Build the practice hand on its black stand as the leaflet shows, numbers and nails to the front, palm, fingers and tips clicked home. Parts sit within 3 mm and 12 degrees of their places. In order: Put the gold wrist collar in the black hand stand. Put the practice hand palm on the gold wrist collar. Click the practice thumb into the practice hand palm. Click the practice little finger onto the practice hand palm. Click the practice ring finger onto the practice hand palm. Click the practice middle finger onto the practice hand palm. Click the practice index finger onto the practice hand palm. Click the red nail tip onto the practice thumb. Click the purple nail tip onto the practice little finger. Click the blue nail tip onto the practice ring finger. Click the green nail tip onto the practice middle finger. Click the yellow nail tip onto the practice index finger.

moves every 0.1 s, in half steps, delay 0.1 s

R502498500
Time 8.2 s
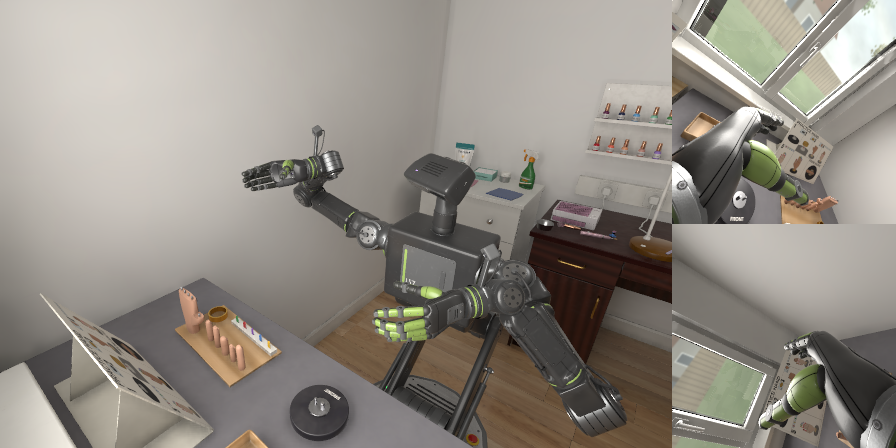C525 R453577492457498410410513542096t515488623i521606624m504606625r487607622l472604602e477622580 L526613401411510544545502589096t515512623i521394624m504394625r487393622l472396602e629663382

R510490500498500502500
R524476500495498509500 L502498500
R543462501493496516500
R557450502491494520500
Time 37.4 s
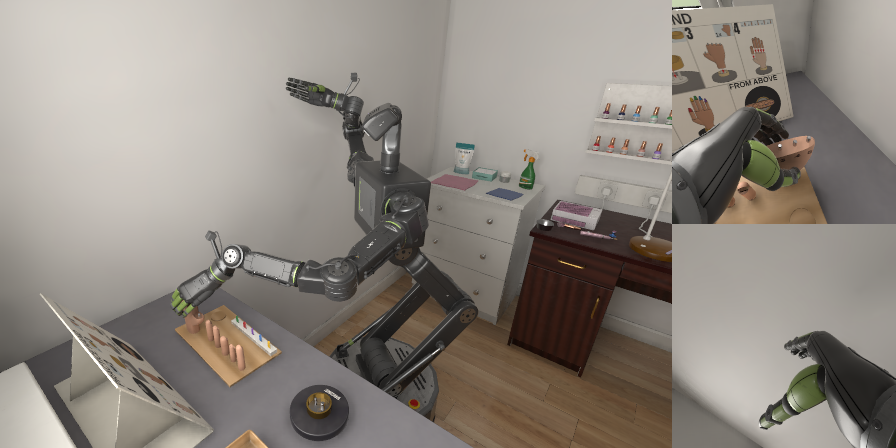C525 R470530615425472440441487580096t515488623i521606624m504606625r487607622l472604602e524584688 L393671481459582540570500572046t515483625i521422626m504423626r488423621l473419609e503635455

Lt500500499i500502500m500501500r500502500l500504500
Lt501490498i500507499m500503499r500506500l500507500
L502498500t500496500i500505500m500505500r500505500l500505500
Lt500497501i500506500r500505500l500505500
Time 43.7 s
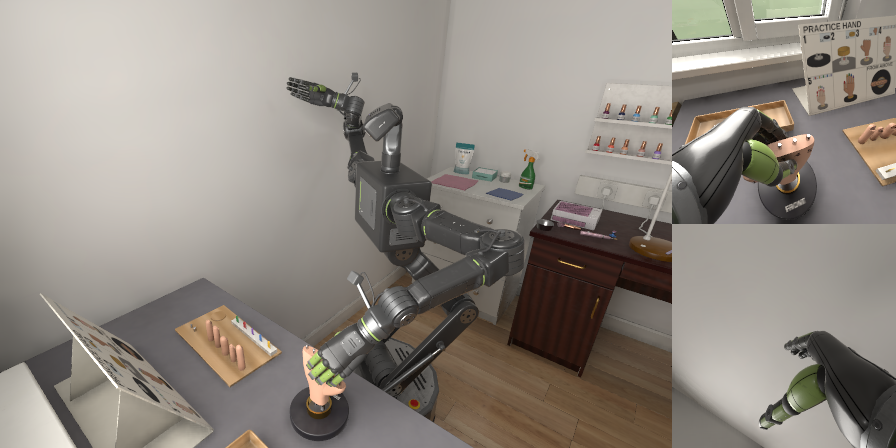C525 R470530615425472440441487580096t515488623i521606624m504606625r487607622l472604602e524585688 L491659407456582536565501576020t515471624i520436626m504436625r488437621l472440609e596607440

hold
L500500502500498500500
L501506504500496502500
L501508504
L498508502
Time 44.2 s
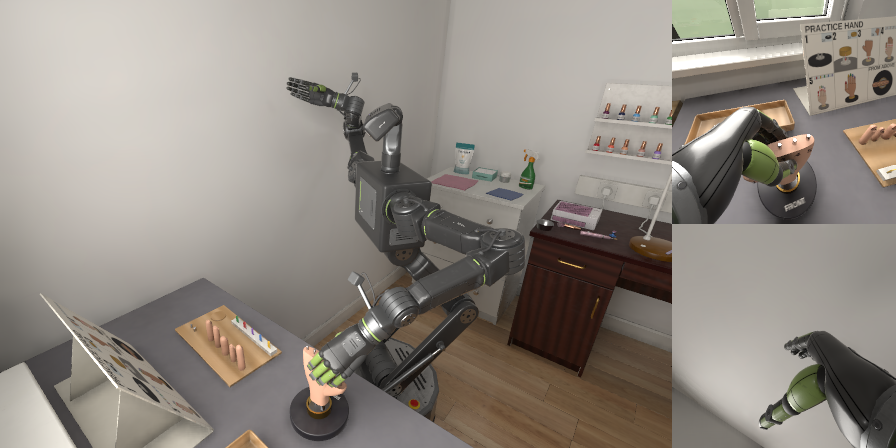C525 R470530615425472440441487580096t515488623i521606624m504606625r487607622l472604602e524585688 L492660408455582536564502577020t515471624i520436626m504436625r488437621l472440609e596606440

L498508500
L496510501
L496508501t500467486r500503500
L498508502
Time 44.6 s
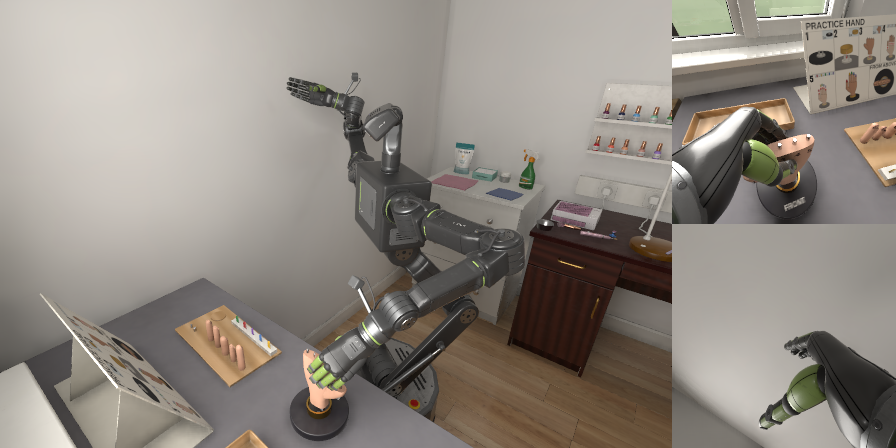C525 R470530615425472440441487580096t515488623i521606624m504606625r487607622l472604602e524585688 L491662408455582536564502577020t515471624i520436626m504436625r488436621l472440609e596607440

L500508502
L498510500t501467486i500522491r500505499
L498508500
L498508500
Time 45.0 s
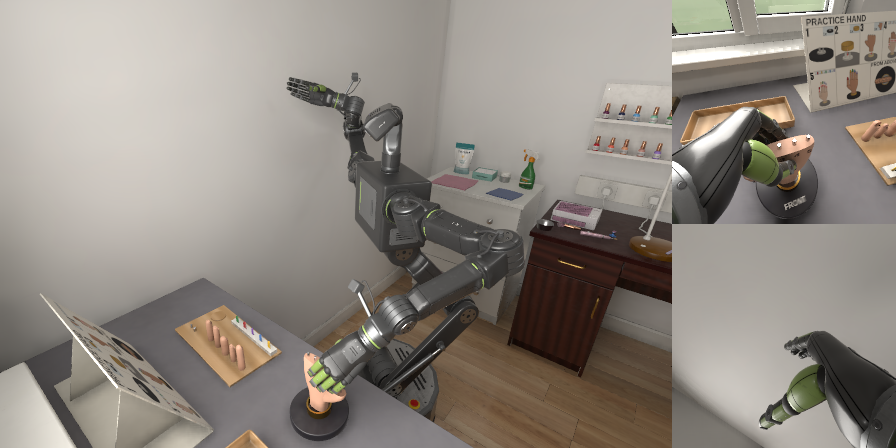C525 R470530615425472440441487580096t515488623i521606624m504606625r487607622l472604602e524585688 L492665407455582536564502577020t514472624i520437626m504436625r487436622l472440609e595607440

L498510502
L496510503
L498498500
hold
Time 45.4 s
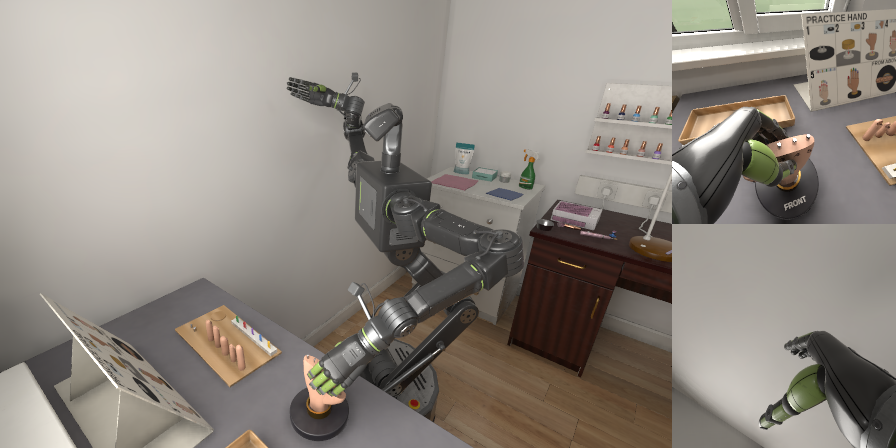C525 R470530615425472440441487580096t515488623i521606624m504606625r487607622l472604602e524585688 L492666407455582536564502577020t514471624i520437626m504436625r487436622l472440609e595607439

L498498502
hold
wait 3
L498502500
L496506501
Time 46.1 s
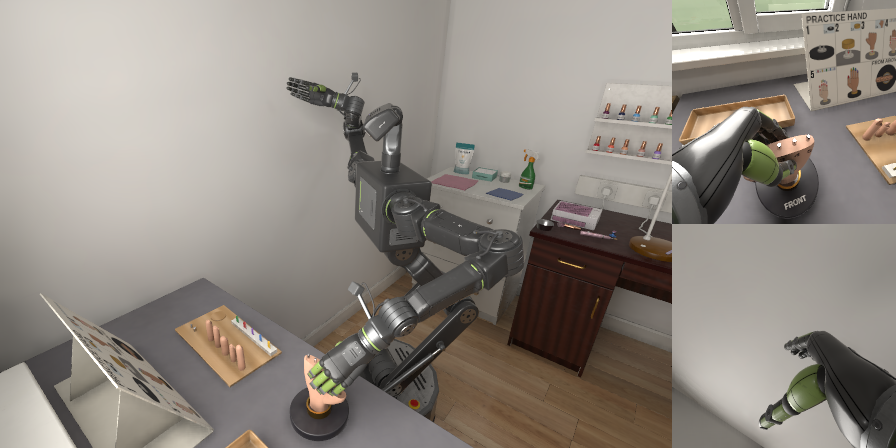C525 R470530615425472440441487580096t515488623i521606624m504606625r487607622l472604602e524585688 L492666407455582536564502577020t514472624i520437626m504436625r487436622l472440609e595607440

L496510503
L498514502
L498518502
L498522502
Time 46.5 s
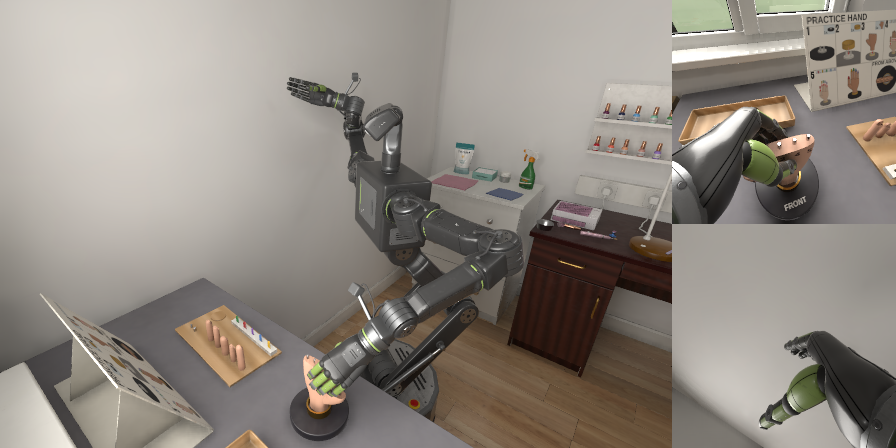C525 R471530616425472440441487580096t515488623i521606624m504606625r487607622l472604602e524585688 L492666407454582535564503577020t515471624i520437626m504436625r487437622l472440609e595607439

L498526502
L498530502
L498534502t504466485i499520492m500509496r501506498
L498536502
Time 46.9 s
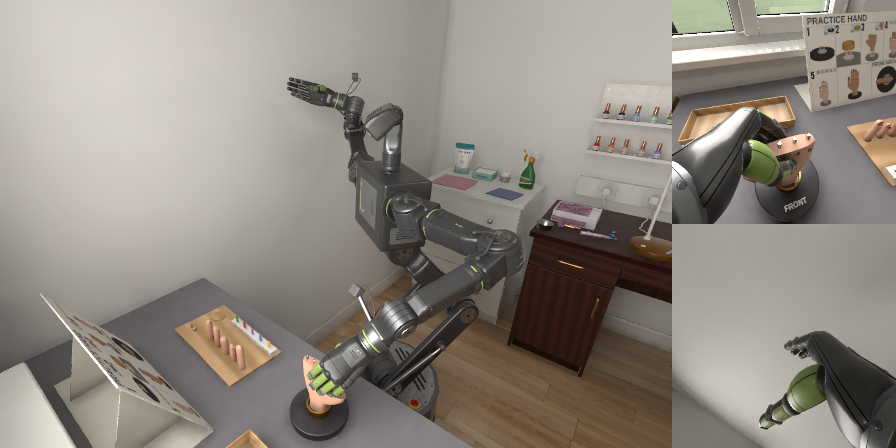C525 R471530616425472440441487580096t515488623i521606624m504606625r487607622l472604602e524585688 L492667407453581535564504577020t516472624i520437625m504436625r487437622l472440609e594608439

L497502496500500500500
hold
hold
hold
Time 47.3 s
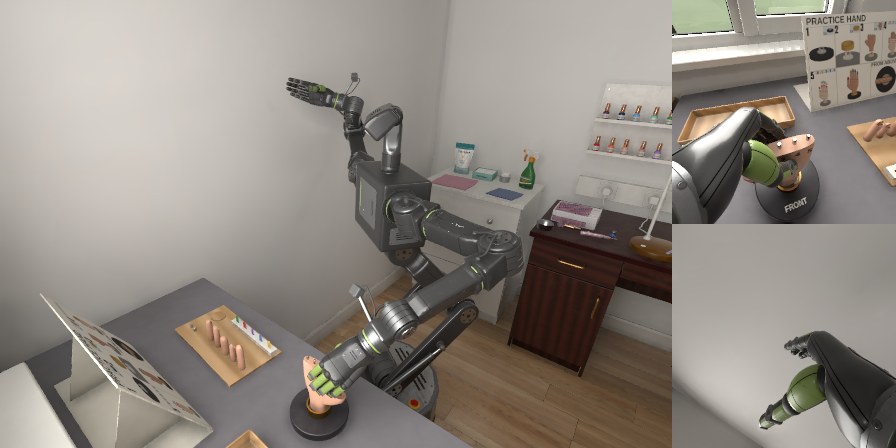C525 R470530615425472440441487580096t515488623i521606624m504606625r487607622l472604602e524584688 L491666407453581535564504576020t516472624i519437625m503436624r488438622l472440609e595608439

hold
hold
L498500498500500500500
hold
L498500498
